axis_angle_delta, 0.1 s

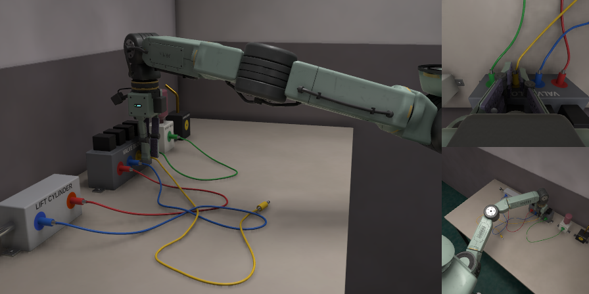R 868 -66 57, 0 0 -100, 1 100 0, 12. Base. Camera 408 936 380, 26 -93 -28, -96 -27 0

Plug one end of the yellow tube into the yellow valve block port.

position: 1.1 0.1 0.0; rotation: -0.19 -0.96 0.22 2.3; gripper: 0.0
base: 0.0 0.0 0.0
